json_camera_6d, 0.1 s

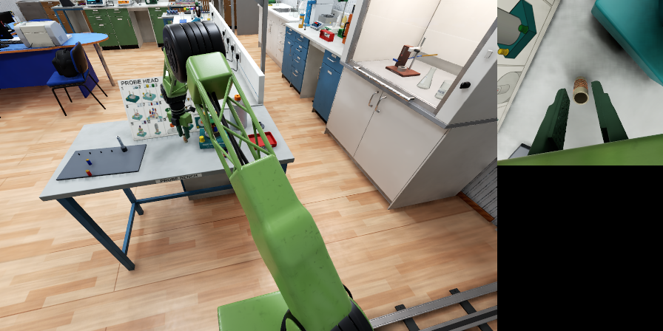R -332 -148 1097, 0 73 69, 90 30 -32, 32. Base. Camera 678, 0 -73 -69
{"arm": {"position": [-0.332, -0.148, 1.097], "rotation": [0.442, -0.616, 0.652, 0.897, 0.303, -0.322], "gripper": 0.032}, "base": [0.000, 0.000, 0.000]}

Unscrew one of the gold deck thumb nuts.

{"arm": {"position": [-0.332, -0.174, 1.073], "rotation": [0.442, -0.617, 0.651, 0.897, 0.304, -0.321], "gripper": 0.032}, "base": [0.000, 0.000, 0.000]}
